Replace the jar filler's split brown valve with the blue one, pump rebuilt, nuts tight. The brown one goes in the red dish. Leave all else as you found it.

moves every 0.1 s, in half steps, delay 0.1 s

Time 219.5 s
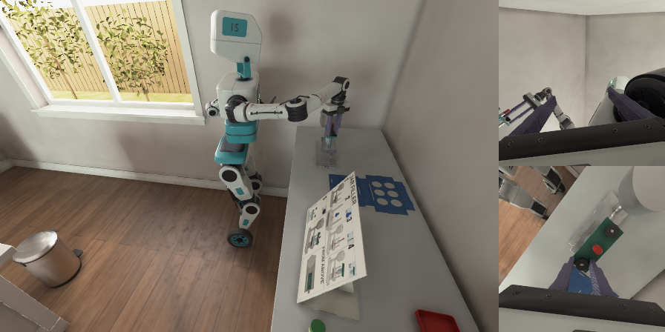C537 R606658522500600500591500542037e547601476 L523624613538423449424442530128e427657629

R500500500500390500500
R500500500500390500500
R500500500500392500500e502496504
R500500500500392500500
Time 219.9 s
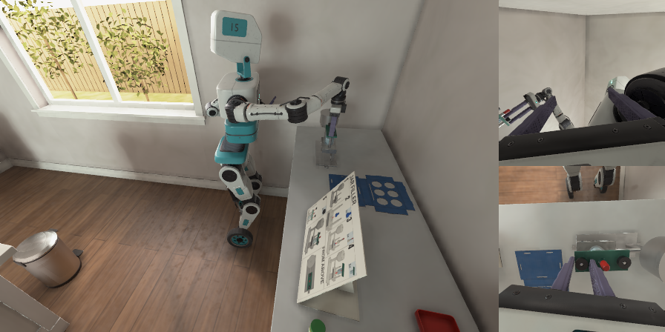C537 R606658522500600500520500598037e547602476 L523624613538423449424442530128e427657629

R500500500500398500500
R500500500500438500500
R500500500500478500500
hold
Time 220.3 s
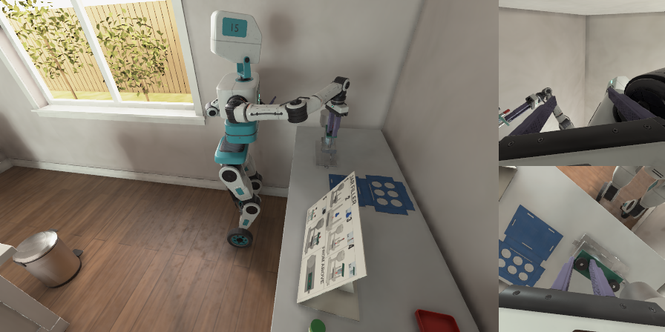C537 R606658522500600501472499596037e547602476 L523624613538423449424442530128e427657629

R500500500500500500463
hold
hold
hold
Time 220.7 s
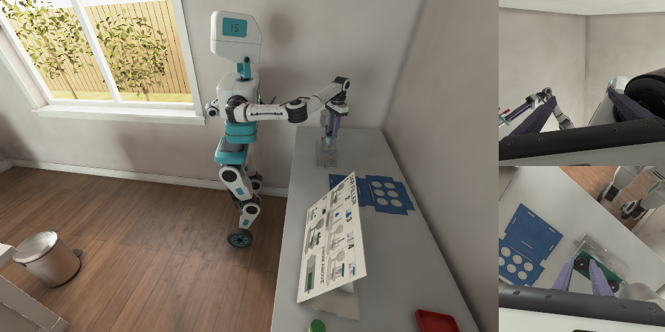C537 R606658522500600501471499596029e547603476 L523624613538423449424442530128e427657629

hold
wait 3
R500500500500548500500
R500500500500594500500
R500500500499608502500
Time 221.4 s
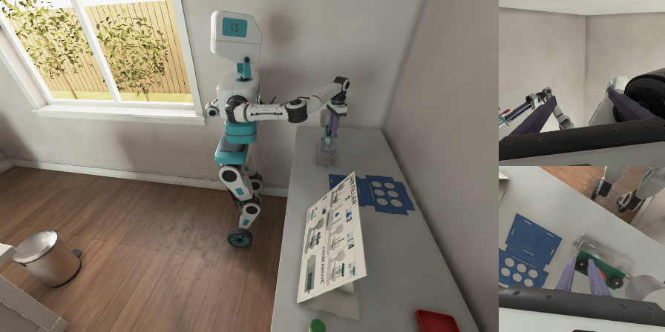C537 R606658522500600501496499600029e547602476 L523624613538423449424442530128e427657629

R500500500499608502500
R500500500500608500500
R500500500500610500500
R500500500500610500500
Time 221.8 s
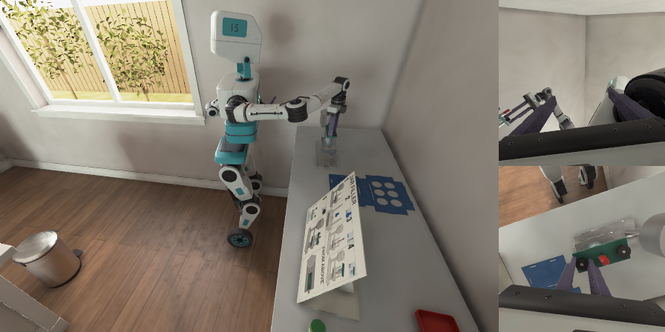C537 R606658522500600500578500563029e547602476 L523624613538423449424442530128e427657629

R500500500499604502500e499490502
R500500500499578502500
R500500500500470500500
hold
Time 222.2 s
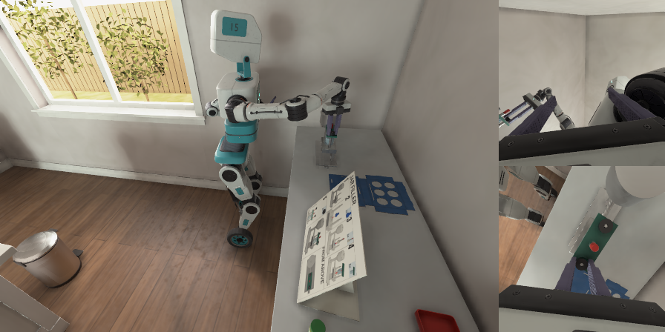C537 R606658522500600500598500519029e547600476 L523624613538423449424442530128e427657629

hold
hold
hold
R500500500500544500500
R500500500500588500500
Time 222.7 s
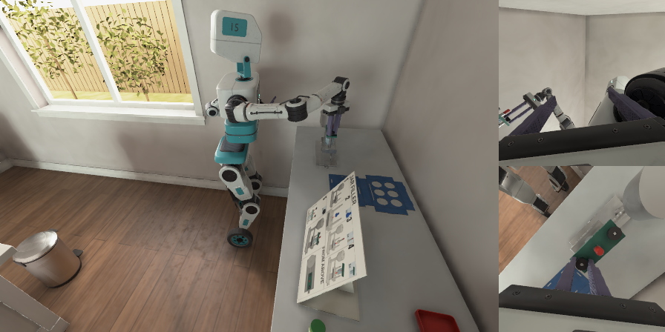C537 R606658522500600500592500540029e547601476 L523624613538423449424442530128e427657629

R500500500500602500500
R500500500500598500500
R500500500500576500500
R500500500500550500500
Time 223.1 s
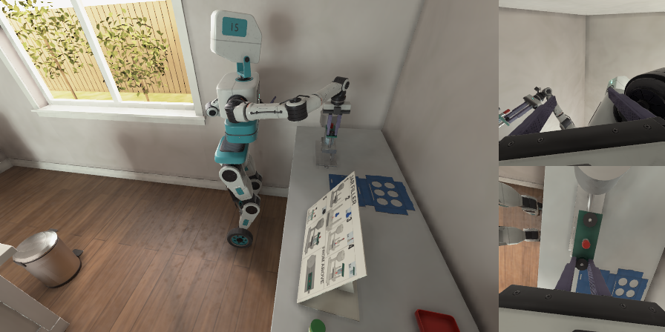C537 R606658522500600500594500465029e546600476 L523624613538423449424442530128e427657629

R500500500500536500500
R500500500500534500500
R500500500500534500500
R500500500500498500500
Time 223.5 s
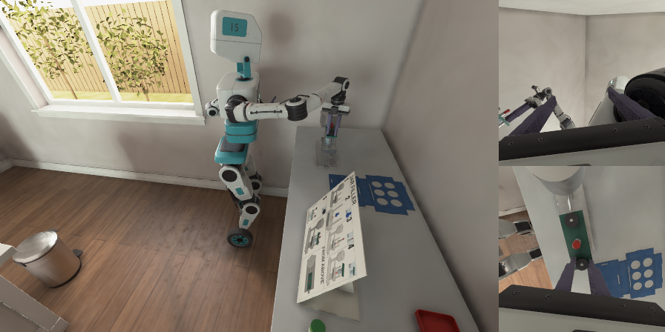C537 R606658522501600500581500442029e546600476 L523624613538423449424442530128e427657629

hold
hold
hold
hold
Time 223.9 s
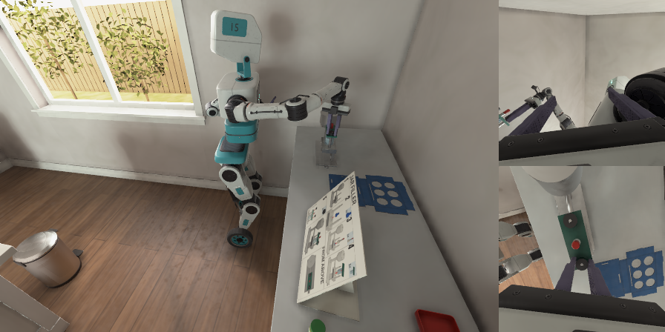C537 R606658522501600500582500442029e546600476 L523624613538423449424442530128e427657629

R500500500500540500500
R500500500500582500500
R500500500500596500500
R500500500500592500500
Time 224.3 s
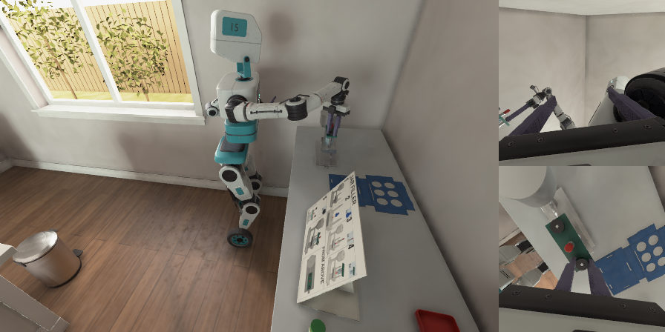C537 R606658522501600500553500415029e546600476 L523624613538423449424442530128e427657629

R500500500500570500500
R500500500500546500500
R500500500500536500500
R500500500500486500500
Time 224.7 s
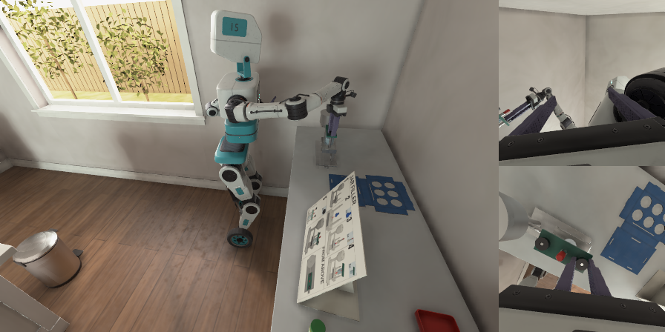C537 R606658522500600500510500400029e546599476 L523624613538423449424442530128e427657629

hold
hold
hold
hold
R500500500500534500500
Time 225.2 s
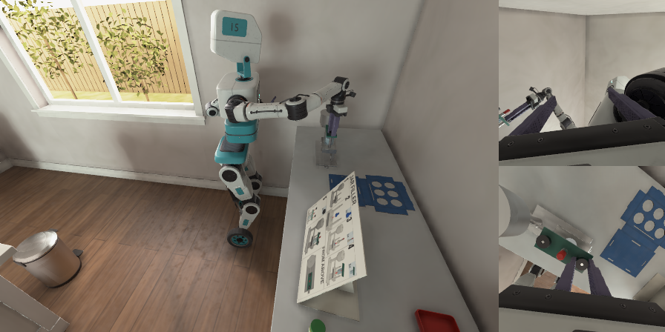C537 R606658522500600500518500402029e546600476 L523624613538423449424442530128e427657629

R500500500500570500500
R500500500500586500500
R500500500500586500500
R500500500500586500500
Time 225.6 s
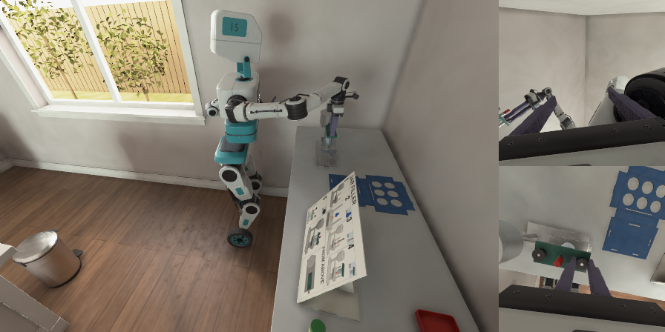C537 R606658522500600500470500405028e546599476 L523624613538423449424442530128e427657629

R500500500500588500500
R500500500500588500500
R500500500500582500500
R501500498500552500500
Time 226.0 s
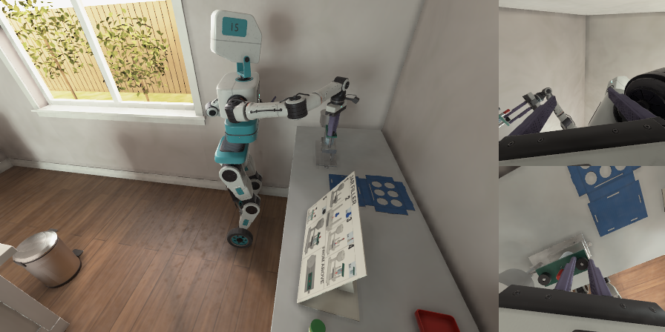C537 R606658522500600500424500435030e546598476 L523624613538423449424442530128e427657629

R500500500500520500511
hold
R500500500
hold
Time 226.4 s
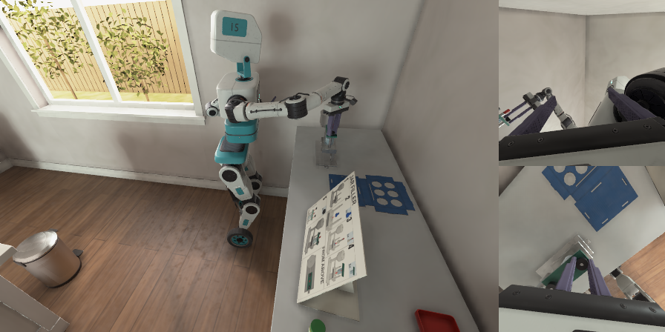C537 R606658522500600500411500453028e546598476 L523624613538423449424442530128e427657629

hold
hold
hold
hold
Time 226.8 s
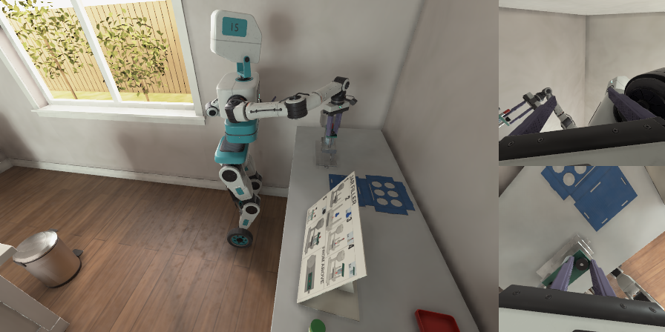C537 R606658522500600500411500455040e546598476 L523624613538423449424442530128e427657629

R500500500500500500460
hold
hold
hold
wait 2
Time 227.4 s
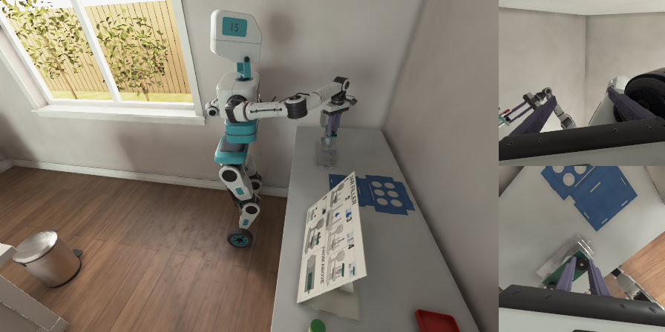C537 R606658522500600500411500455028e546598476 L523624613538423449424442530128e427657629

R500500500500522500500
R500500500500562500500
R500500500500570500500
R500500500500540500500
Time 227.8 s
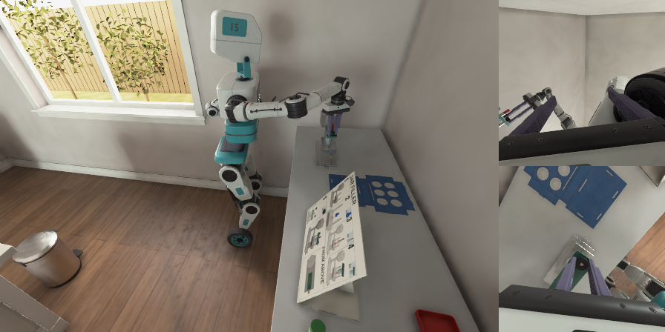C537 R606658522500600500401500485029e546598476 L523624613538423449424442530128e427657629

hold
R500500500500504500500
hold
hold
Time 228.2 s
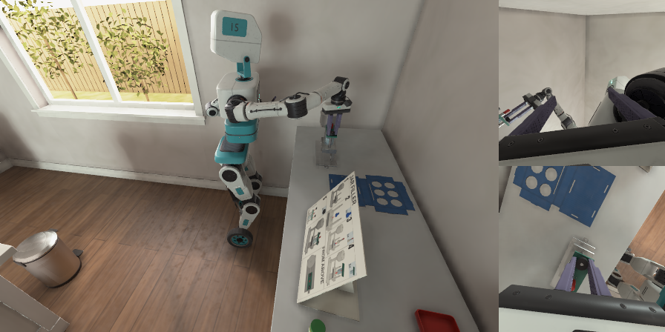C537 R606658522500600500400500491029e546598476 L523624613538423449424442530128e427657629

R500500500500540500500e497490501
R500500500500578500500
R500500500500592500500
R500500500500590500500
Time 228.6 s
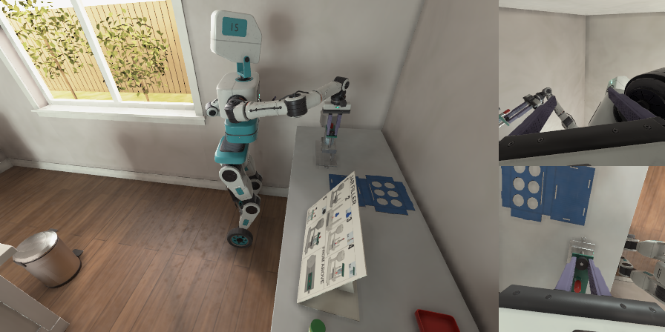C537 R606658522500600500406500535030e546596477 L523624613538423449424442530128e427657629

R498500499500558500500
hold
R500500500
hold
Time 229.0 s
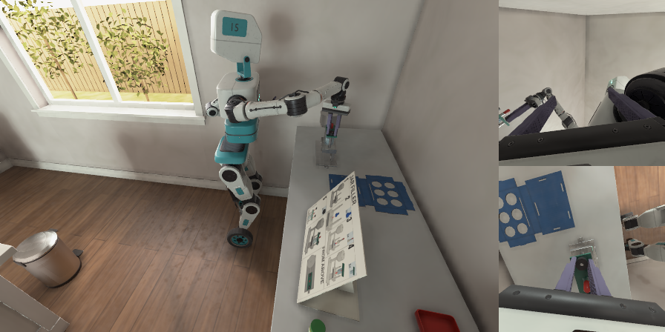C537 R606658522500600500418500557028e546595477 L523624613538423449424442530128e427657629

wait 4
R500500500502500501500
hold
hold
R500500500500500500516
hold
hold
hold
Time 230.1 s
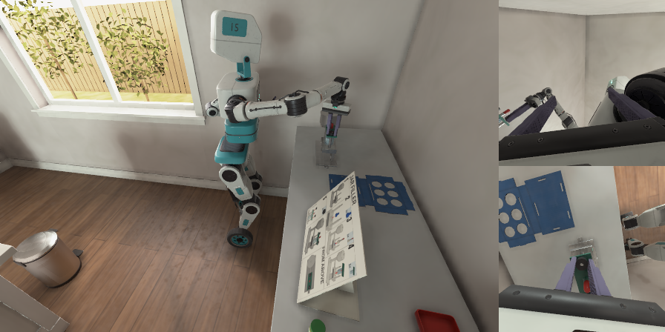C537 R606658522500600500418500557028e546595477 L523624613538423449424442530128e427657629

hold
hold
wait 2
R500500500500474500500
R500500500500426500500
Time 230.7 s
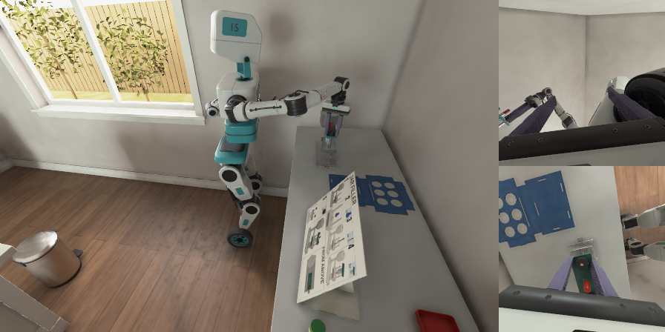C537 R606658522500600500418500557044e546596477 L523624613538423449424442530128e427657629

R500500500500392500500
R500502500500384500500
R500500500500382500500
R500500500498382499500
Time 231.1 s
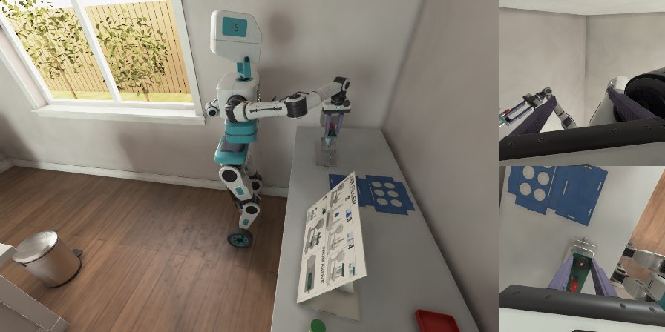C537 R606658522500600500400500491044e546597476 L523624613538423449424442530128e427657629

R500500500498382499500
R498500499500382500500
R501500498500382500500
R502500501500382500500
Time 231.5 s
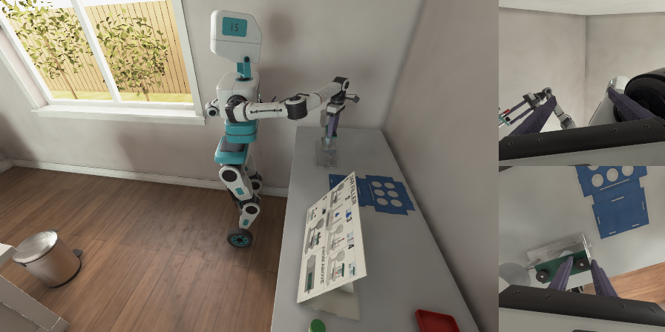C537 R606658522500600500446500416044e546599476 L523624613538423449424442530128e427657629

R499500502500382500500
R499500502500384500500
R500500500500384500500
R500500500500382500500
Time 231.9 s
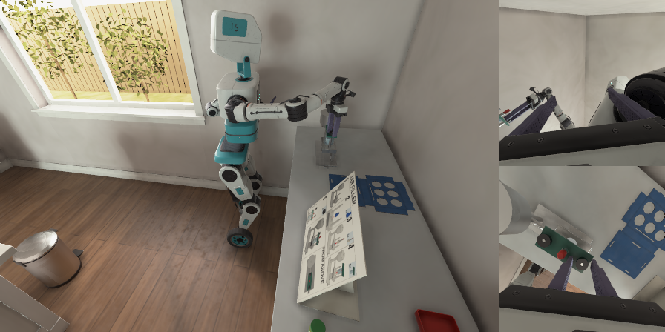C537 R606658522500600500542500409044e547601476 L523624613538423449424442530128e427657629

R500500500500408500500
R500500500500456500500
hold
hold
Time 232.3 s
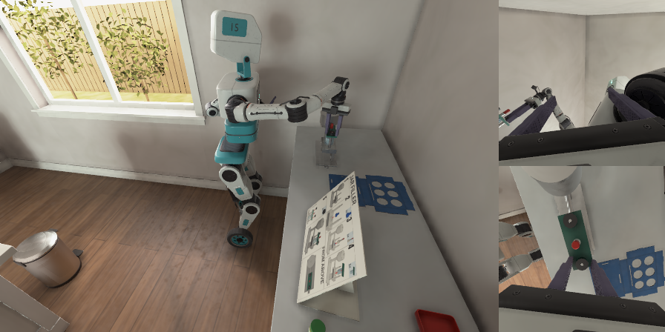C537 R606658522500600500582500443044e547602476 L523624613538423449424442530128e427657629

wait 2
R500500500500500500460
R500500500500500500460
R500500500500500500460
hold
R500500500500500500462
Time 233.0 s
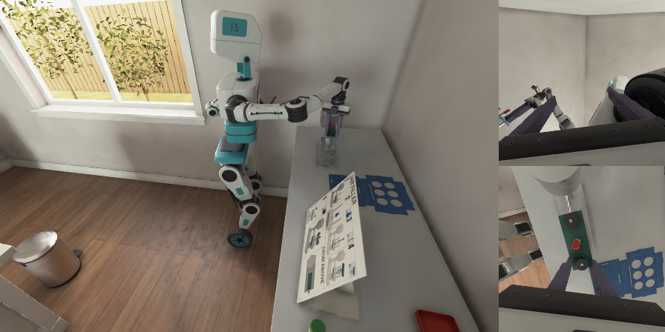C537 R606658522500600500582500443038e547602476 L523624613538423449424442530128e427657629

hold
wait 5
R500500500500508500500
R500500500500520500500
R500500500500528500500
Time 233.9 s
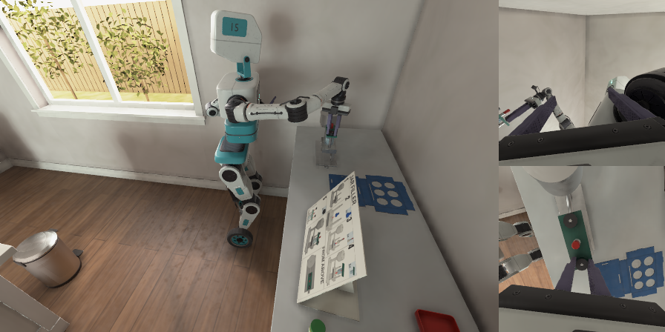C537 R606658522500600500580500440028e547602476 L523624613538423449424442530128e427657629

R500500500500496500500
hold
hold
hold
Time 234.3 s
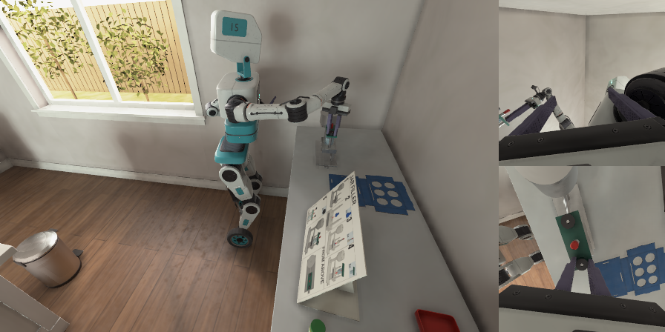C537 R606658522500600500579500438028e547602476 L523624613538423449424442530128e427657629

hold
R500500500500500500516
hold
hold
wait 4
